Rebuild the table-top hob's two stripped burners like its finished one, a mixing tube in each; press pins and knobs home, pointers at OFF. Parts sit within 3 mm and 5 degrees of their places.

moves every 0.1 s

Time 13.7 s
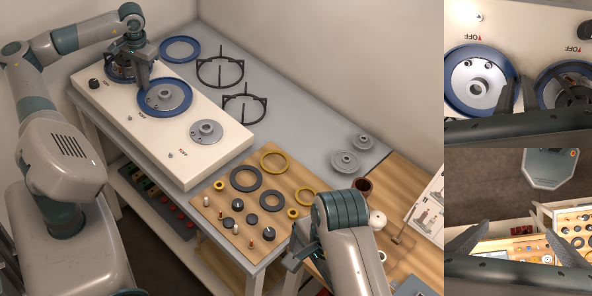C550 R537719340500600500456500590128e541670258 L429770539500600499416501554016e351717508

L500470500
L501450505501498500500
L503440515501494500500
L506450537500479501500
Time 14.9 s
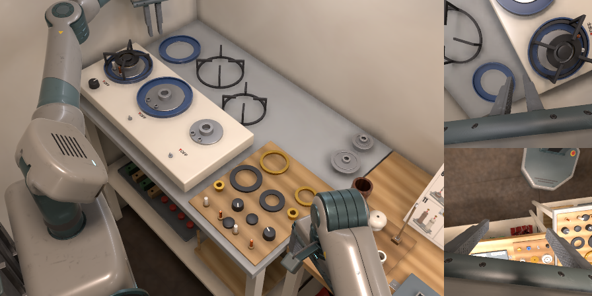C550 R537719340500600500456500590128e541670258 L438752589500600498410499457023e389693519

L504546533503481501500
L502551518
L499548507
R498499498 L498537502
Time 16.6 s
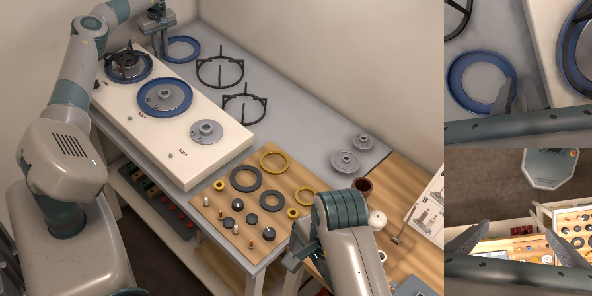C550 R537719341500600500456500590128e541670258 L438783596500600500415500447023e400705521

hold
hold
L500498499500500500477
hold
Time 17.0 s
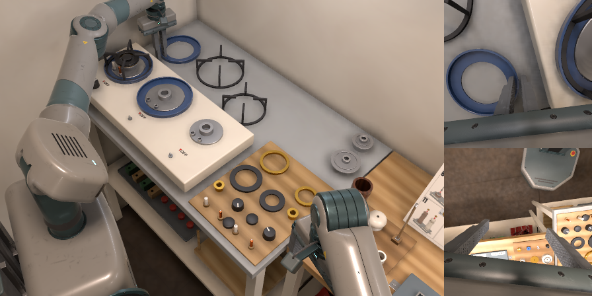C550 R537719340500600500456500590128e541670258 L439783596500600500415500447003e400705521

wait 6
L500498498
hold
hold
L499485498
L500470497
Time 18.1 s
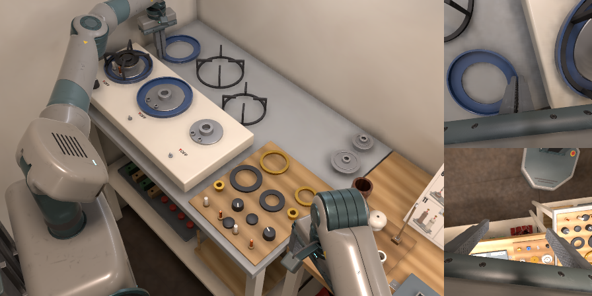C550 R537719341500600500456500590128e541670258 L439781596500600500415500447003e400705521

L502451492500501500500
L504441485500503500500e486474496
L508450471500511500500e472479495
L512466458500518500500e464489495
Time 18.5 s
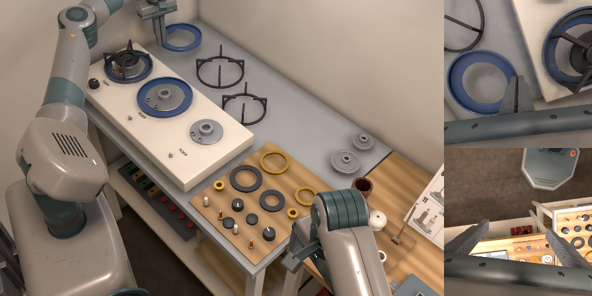C550 R537719340500600500456500590128e541670257 L441764590500600500412500453003e394697520

L516481446500524500500e461498495
L520488437499528499500e464503495
L523491430499530499500e469505495
L524492425499532499500
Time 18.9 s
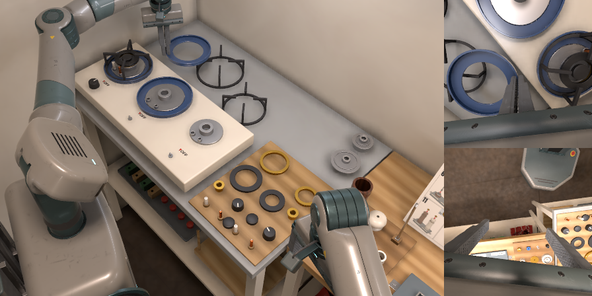C550 R537719341500600500456500590128e541670258 L448760569500600501401500484003e381697518

L525492423499532500500
L524492423499532500500
L524493423499532500500
L524493423498532500500
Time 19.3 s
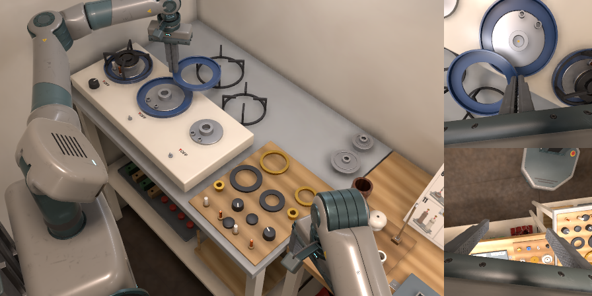C550 R537719340500600500456500590128e541670258 L456758544499600502402499522003e376699517

L524493423498533500500e508492501
L525493423498533500500e514488502
L525494424498532499500e518485502
L524495426498532500500
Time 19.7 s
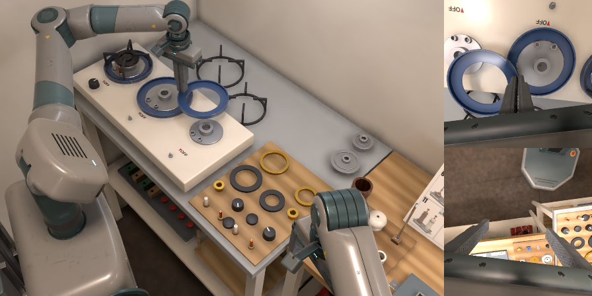C550 R537719340500600500456500590128e541670258 L464756518500600501418499557003e379696518

L520501434498528500500
L515511453499520500500
L508517472
L504514487498504499500
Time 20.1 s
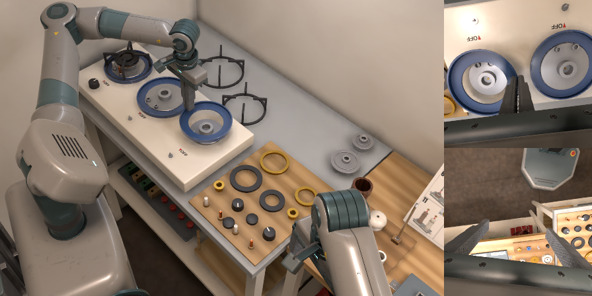C550 R537719340500600500456500590128e541670258 L469760504499600501432499574003e386693518

hold
hold
hold
hold
hold
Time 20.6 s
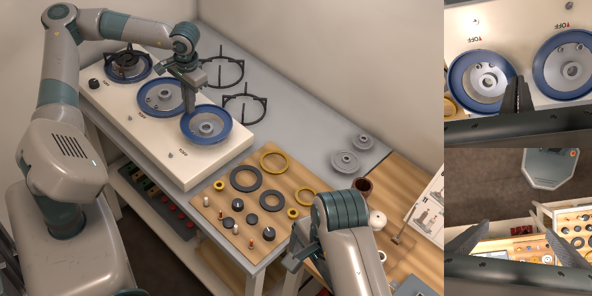C550 R537719340500600500456500590128e541670258 L470761503500600500433500574003e386694519

hold
L499499499
hold
L499499499
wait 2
L499507500
L499515500
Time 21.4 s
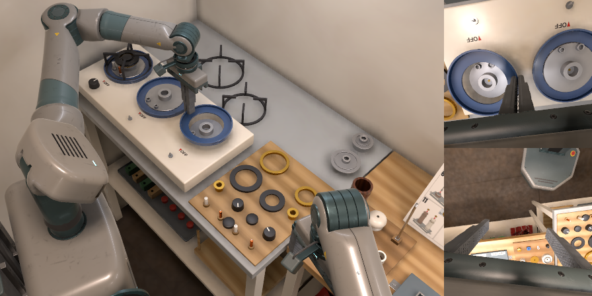C550 R537719340500600500456500590128e541670258 L469762503500600500433500574003e386694519

L499518500
L499516500
L499513500
L499511499
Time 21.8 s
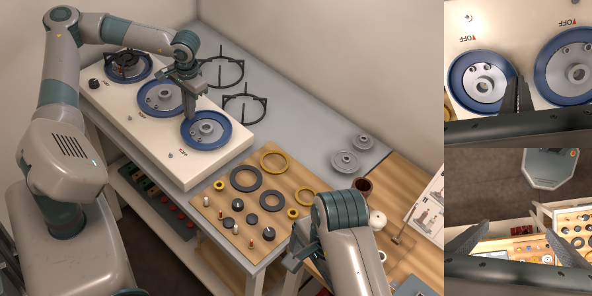C550 R537719340500600500456500590128e541670258 L469769504500600500433500574003e386696519

hold
hold
L499500499
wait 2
L499500499500500500512
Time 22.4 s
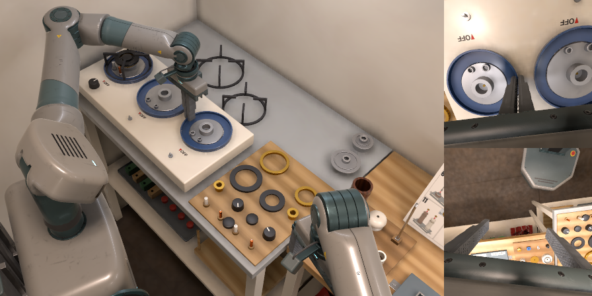C550 R537719340500600500456500590128e541670258 L469770504500600500433500574003e386697519

hold
hold
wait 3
L499488499
L500477497e503490499
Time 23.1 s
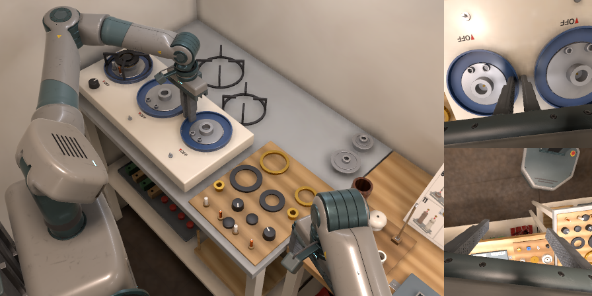C550 R537719340500600500456500590128e541670258 L469769503500600499433500574015e386697519

L502465487
L505463474
L508475454
L511491439e536479499
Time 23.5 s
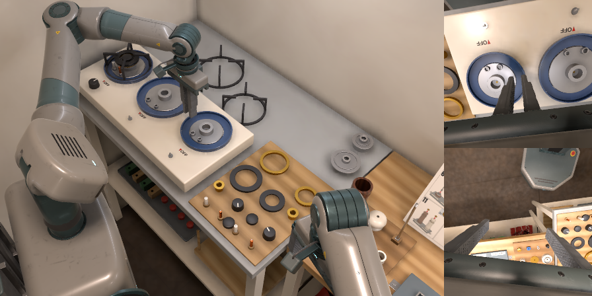C550 R537719340500600500456500590128e541670258 L471758496500600500433500574015e389692519

L513504429e544478499
L513508425500500500512e554477496
L513509424e559478494
L513509423e566478490
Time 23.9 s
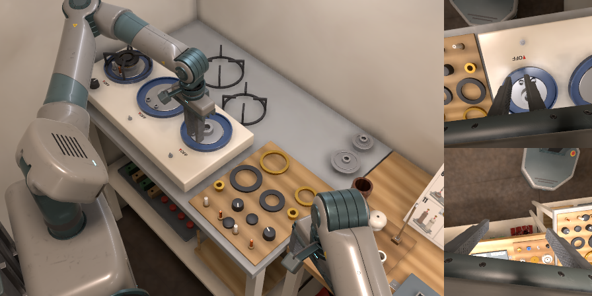C550 R537719340500600500456500590128e541670258 L476760472500600501433499574027e405684518

L513509423e572479485
L513510424e576481480
L513509426e578483474
L512510430e576487470
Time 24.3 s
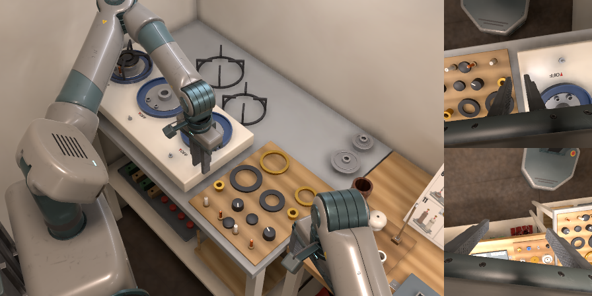C550 R537719340500600500456500590128e541670258 L480764446500600501433499574027e431676511

L509512445e561494474
L506515462
L503512480
hold
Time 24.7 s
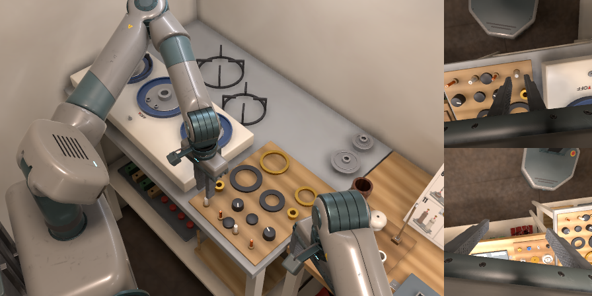C550 R537719340500600500456500590128e541670258 L483768431500600501433499574027e448675503

hold
hold
hold
hold
hold
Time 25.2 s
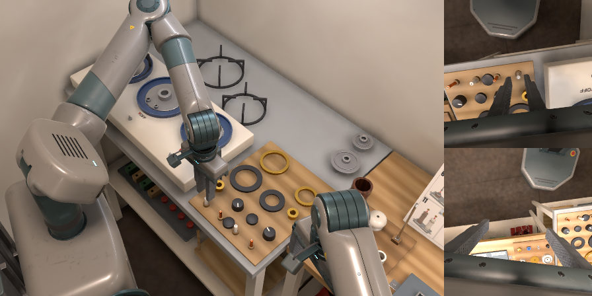C550 R537719340500600500456500590128e541670258 L483769430500600500433500574027e449675503

L499499501
hold
L499500501
hold
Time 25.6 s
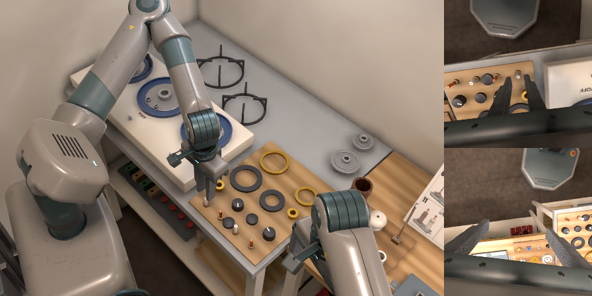C550 R537719340500600500456500590128e541670258 L483769431500600500433500574027e448675504

hold
L499499500
hold
L499501500
L499509500
L498519500
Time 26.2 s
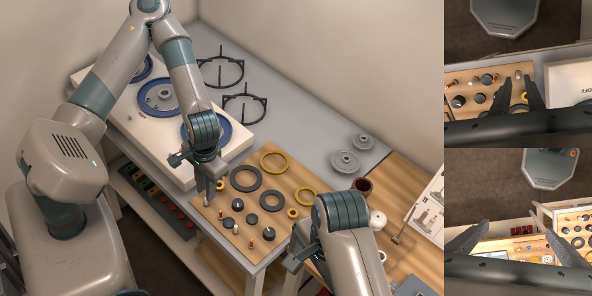C550 R537719340500600500456500590128e541670258 L483770431500600500433500574027e449676504

L498525500
L499525500
L499517499
hold
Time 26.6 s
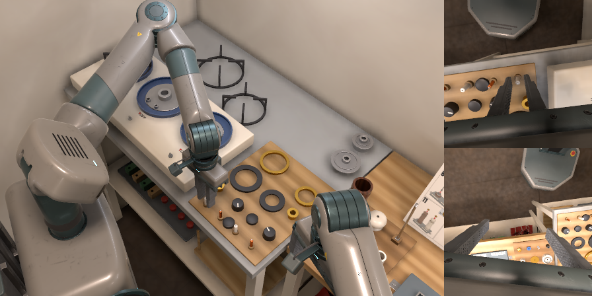C550 R537719340500600500456500590128e541670258 L483778431500600500433500574027e452682504

hold
hold
hold
L499499500500500500472
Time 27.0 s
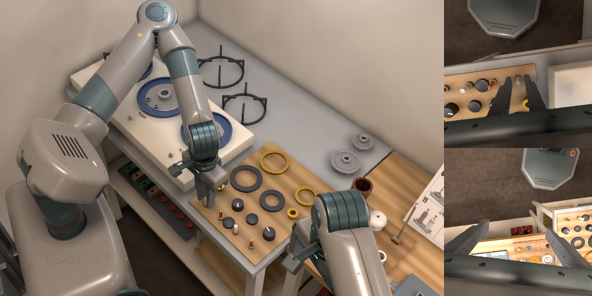C550 R537719340500600500456500590128e541670258 L483778431500600500433500574025e452683504

hold
hold
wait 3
L499488500e496490499
L499475501e491482499
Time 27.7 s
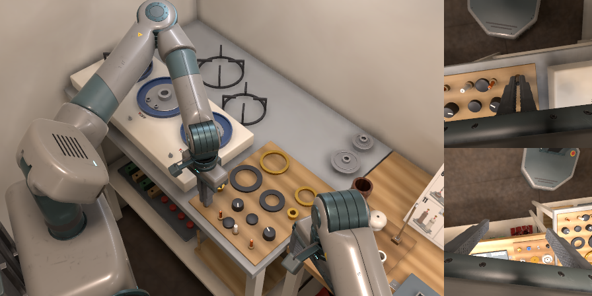C550 R537719340500600500456500590128e541670258 L483778431500600500433500574008e452682504

L496458506e478471502
L492448514e464470507
L481457533e442484519
L471473551e423504529
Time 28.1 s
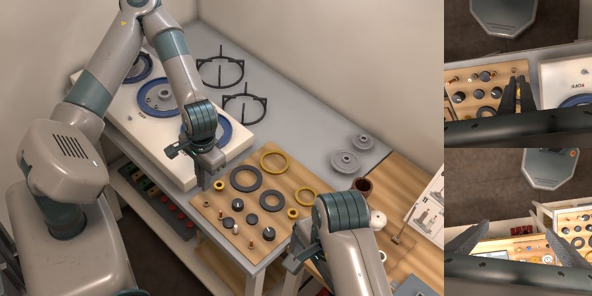C550 R537719340500600500456500590128e541670258 L481762435501600500433500574008e440672506

L464488565e411521532
L461495571e405529528
L461497572e406534520
L461498571e409537512
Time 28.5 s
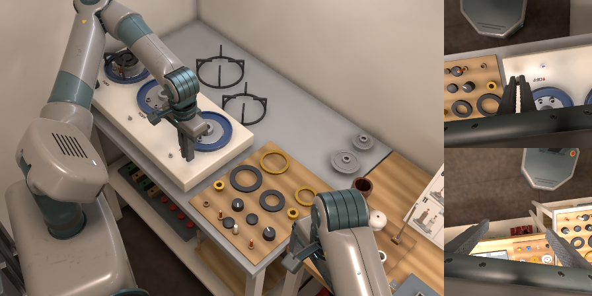C550 R537719340500600500456500590128e541670258 L469759458501600499433501574008e407681517

L461498571
L461498571
L461498572
L461498572
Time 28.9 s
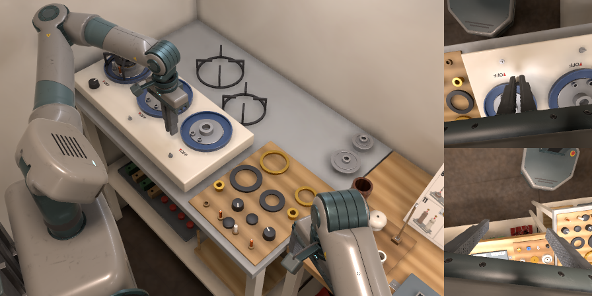C550 R537719340500600500456500590128e541670258 L456759483501600499433502574008e378696517

L461498572
L461498571
L461498570
L463499567
